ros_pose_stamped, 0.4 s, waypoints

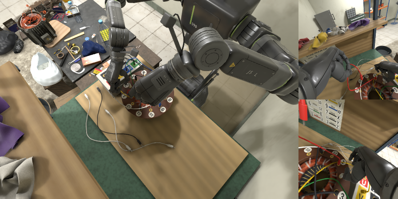R 580 -30 194, -4 34 -94, 99 14 0, 14, tips 16 27 106, 17 68 107, 7 44 74, -10 40 66, -22 39 60. L 588 125 416, 16 -38 -91, -98 0 -17, 0, tips 18 -40 107, 19 -52 108, 6 -45 63, -10 -43 56, -22 -41 51. Base. Camera 687 294 832, -23 -29 -93, -74 67 -2
right_pose: {position: {x: 0.5804, y: -0.0299, z: 0.1940}, orientation: {x: -0.646, y: -0.743, z: -0.114, w: 0.128}}
right_gripper: {position: 0.0143}
right_thumb: {thumb_x: 0.0165, thumb_y: 0.0265, thumb_z: 0.1062}
right_index: {index_x: 0.0175, index_y: 0.0680, index_z: 0.1072}
right_middle: {middle_x: 0.0066, middle_y: 0.0438, middle_z: 0.0740}
right_ring: {ring_x: -0.0099, ring_y: 0.0404, ring_z: 0.0658}
right_little: {little_x: -0.0215, little_y: 0.0391, little_z: 0.0598}
left_pose: {position: {x: 0.5884, y: 0.1247, z: 0.4162}, orientation: {x: 0.680, y: -0.703, z: 0.195, w: 0.075}}
left_gripper: {position: 0.0000}
left_thumb: {thumb_x: 0.0178, thumb_y: -0.0402, thumb_z: 0.1069}
left_index: {index_x: 0.0194, index_y: -0.0522, index_z: 0.1082}
left_middle: {middle_x: 0.0062, middle_y: -0.0447, middle_z: 0.0628}
left_ring: {ring_x: -0.0099, ring_y: -0.0428, ring_z: 0.0560}
left_little: {little_x: -0.0217, little_y: -0.0414, little_z: 0.0508}
base: {forward: 0.0000, left: 0.0000, turn_left: 0.000}

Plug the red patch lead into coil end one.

right_pose: {position: {x: 0.5814, y: 0.0025, z: 0.1799}, orientation: {x: -0.650, y: -0.747, z: -0.091, w: 0.106}}
right_gripper: {position: 0.0120}
right_thumb: {thumb_x: 0.0174, thumb_y: 0.0289, thumb_z: 0.1057}
right_index: {index_x: 0.0175, index_y: 0.0648, index_z: 0.1072}
right_middle: {middle_x: 0.0066, middle_y: 0.0438, middle_z: 0.0741}
right_ring: {ring_x: -0.0100, ring_y: 0.0406, ring_z: 0.0650}
right_little: {little_x: -0.0213, little_y: 0.0391, little_z: 0.0599}
left_pose: {position: {x: 0.5881, y: 0.1238, z: 0.4164}, orientation: {x: 0.680, y: -0.703, z: 0.195, w: 0.075}}
left_gripper: {position: 0.0005}
left_thumb: {thumb_x: 0.0199, thumb_y: -0.0580, thumb_z: 0.0948}
left_index: {index_x: 0.0225, index_y: -0.0358, index_z: 0.0960}
left_middle: {middle_x: 0.0062, middle_y: -0.0445, middle_z: 0.0634}
left_ring: {ring_x: -0.0103, ring_y: -0.0423, ring_z: 0.0560}
left_little: {little_x: -0.0213, little_y: -0.0412, little_z: 0.0509}
base: {forward: 0.0000, left: -0.0001, turn_left: -0.001}
